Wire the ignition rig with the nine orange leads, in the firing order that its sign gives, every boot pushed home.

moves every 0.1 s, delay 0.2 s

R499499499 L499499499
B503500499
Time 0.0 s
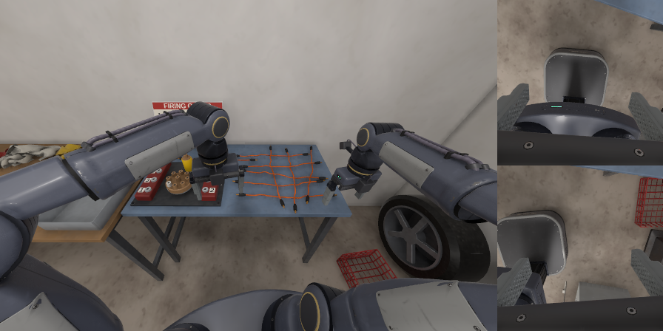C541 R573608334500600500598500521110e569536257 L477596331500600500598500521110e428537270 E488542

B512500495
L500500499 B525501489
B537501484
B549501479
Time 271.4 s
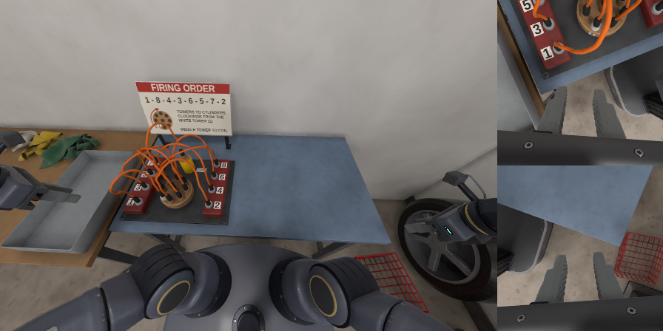C552 R612616289492598520593500537028e582549208 L382596303515596525587499451028e395563217 E503553

hold
hold
hold
hold
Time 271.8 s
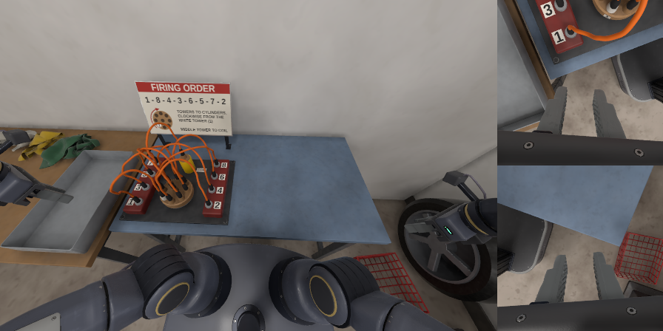C552 R612616289492598520593500537028e582549208 L377599304510598518588499452028e395560221 E503553

L500500500
hold
hold
L500500500
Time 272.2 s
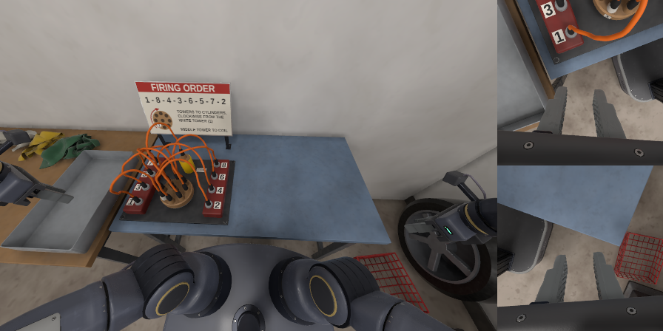C552 R612616289492598520593500537028e582549208 L377599304510598518588500452028e395560221 E503553

hold
hold
hold
hold
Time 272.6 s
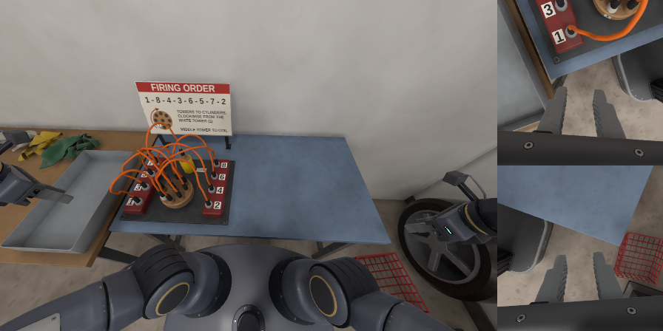C552 R612616289492598520593500537028e582549208 L377599303510598518588500452028e395560221 E503553

done
